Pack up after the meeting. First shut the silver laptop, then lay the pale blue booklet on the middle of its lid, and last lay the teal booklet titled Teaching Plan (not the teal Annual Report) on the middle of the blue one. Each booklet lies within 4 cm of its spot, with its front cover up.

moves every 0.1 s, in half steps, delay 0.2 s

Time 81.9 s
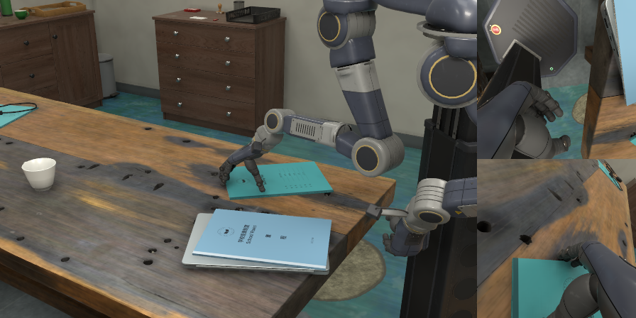C524 R503673593502600504410500544096t514485622i521606624m505610625r487607622l472604602e579622526 L586661510496524597499403524029t515475625i521431625m504431625r487431622l472429609e643592420

R569508534497536497500m497492501
R568508527497536497500t502504501
R568510517497536497500t503504502m497492501
R566510508497536497500t503505502e489482462
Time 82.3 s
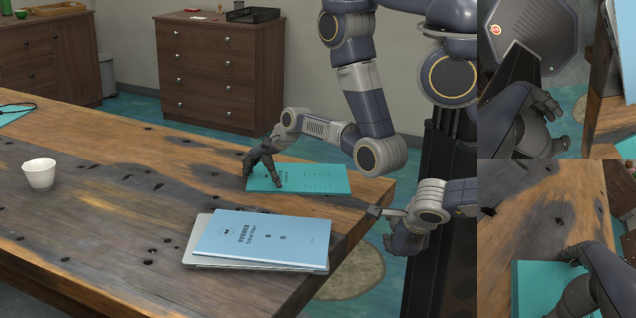C524 R517673601503600504424500565096t513486622i521606624m504608625r487607622l472604602e579620521 L586661510496524597499403524029t515475625i521431625m504431625r487431622l472429609e643592420

R564508499497536497500e487478456
R562510488497536497500e489474452
R561510476497536497500t503505502e488468448
R559510467497536497500m499492502e481462443
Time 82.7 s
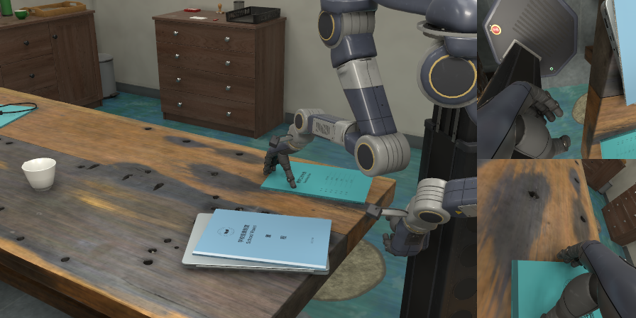C524 R531673602504600503443500582096t514487622i521606624m504607625r487607622l472604602e578616513 L586661510496524597499403524029t515475625i521431625m504431625r487431622l472429609e643592420

R557510456496536498500e475454438
R555510444497536500500e478444435
R552512434497534500500m499491502e486436436
R545512429496532498500t503504501e489432442
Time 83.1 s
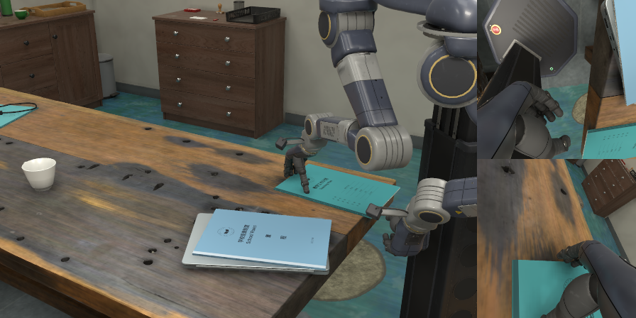C524 R543673595505600501466500594096t515488623i521606624m503608625r487607622l472604602e575607500 L586661510496524597499403524029t515475625i521431625m504431625r487431622l472429609e643592420

R534510438496526498500m499490502e489442455
R522510454497518500500e489458470
R510510474e493478485
R504510489m500489501
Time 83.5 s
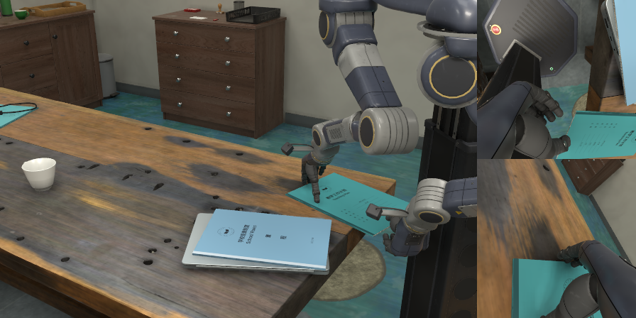C524 R551673582505600500485500599096t516488623i521606624m503608625r487607622l472604602e573594488 L586661510496524597499403524029t515475625i521431625m504431625r487431622l472429609e643592420

Rt501504501
Rm501489501
hold
R502510493t500505502
Rm501490502 L500500503
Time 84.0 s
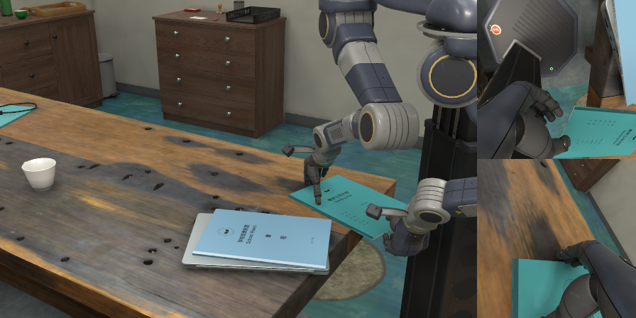C524 R551673581505600500487500599096t516488623i521606624m503607625r487607622l472604602e572591486 L586661510496524597499403524029t515475625i521431625m504431625r487431622l472429609e643592420

Rt500506502m501490502
hold
Rt499505501
hold
Rm500489502
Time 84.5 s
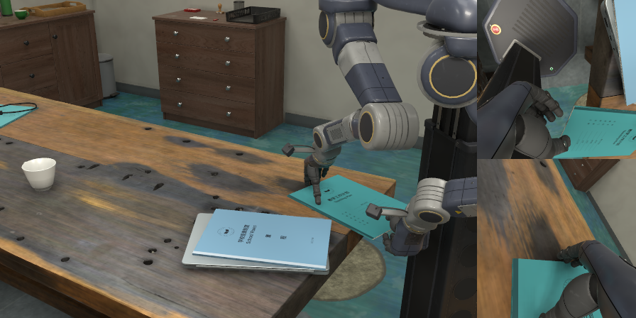C524 R552673581505600500488500599096t516489623i521606624m504607625r487607622l472604602e572591486 L586661510496524597499403524029t515475625i521431625m504431625r487431622l472429609e643592420

L498506504
Rt499505501 L499518508503498500500e489512496
L501536517506496501500e481522495
Rt499506501 L502556524507494499500
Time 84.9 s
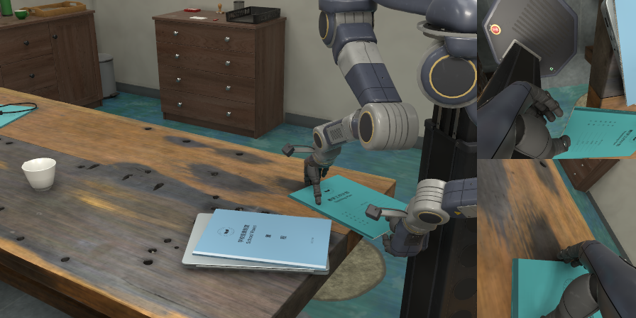C524 R551673581505600500488500599096t516488623i521606624m504607625r487607622l472604602e572591486 L586662510495524597499403524029t515475625i521431625m504431625r487431622l472429609e643593420

L500560534507494499500
Rt499506501 L499548540506496501500
L496530542504498502500
Rt499503500 L496514542
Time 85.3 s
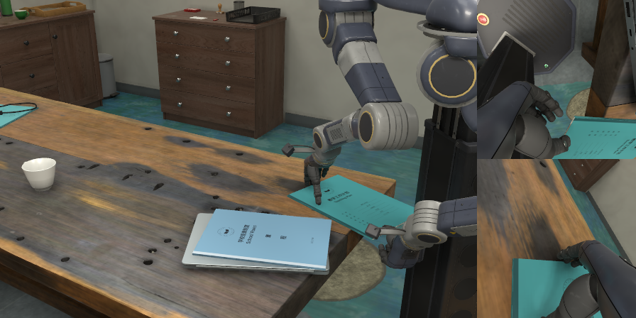C524 R551673581505600500488500599096t516489623i521606624m504607625r487607622l472604602e572591486 L586673517491518598498402518029t515475625i521431625m504431625r487431622l472429609e638599421

L496504542
Rt499502500 L497500541499500498500
L497498534
Rt499503501m500489502 L498498523
